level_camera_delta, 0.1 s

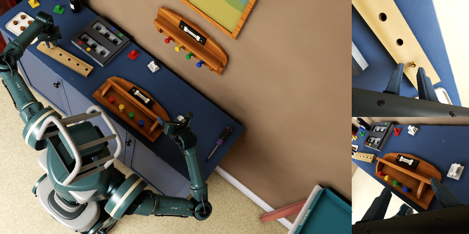R 194 1453 591, -30 68 68, 94 34 7, 75. L -389 1610 1034, 1 100 0, -96 1 -27, 26. Base. Camera 1671, 14 91 38, 99 -16 0

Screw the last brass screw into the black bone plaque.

R500500500 L498505498 B500500500
